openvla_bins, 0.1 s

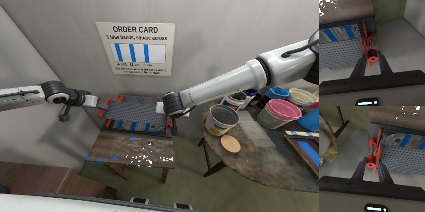R 64 44 571, 8 19 98, -99 -10 10, 36. L -327 5 608, 7 20 98, -99 -10 9, 36. Base. Head 6 47. Camera 589, 0 -68 -73

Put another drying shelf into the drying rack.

128 128 128 128 128 128 52 128 128 128 128 128 128 52 128 128 128 128 128
